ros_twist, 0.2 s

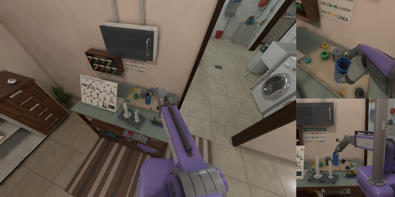R 683 217 161, 4 45 -89, 100 -8 1, 51, tips 16 12 122, 24 78 123, 6 79 123, -8 28 66, -17 30 57. Base. Head 4 49. Camera 34 177 864, 65 4 -76, 7 -100 0

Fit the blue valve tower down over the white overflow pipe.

twist: {linear: {x: -0.067, y: 0.129, z: 0.170}, angular: {x: -0.01, y: 0.00, z: 0.37}}
gripper: {position: 0.036}
thumb: {thumb_x: 0.000, thumb_y: 0.000, thumb_z: 0.000}
index: {index_x: 0.000, index_y: 0.000, index_z: 0.000}
middle: {middle_x: 0.000, middle_y: 0.000, middle_z: 0.000}
ring: {ring_x: 0.000, ring_y: 0.000, ring_z: 0.000}
little: {little_x: 0.000, little_y: 0.000, little_z: 0.000}
cmd_vel: {linear: {x: 0.000, y: 0.000}, angular: {z: 0.00}}
head: {pan: 0.00, tilt: 0.00}
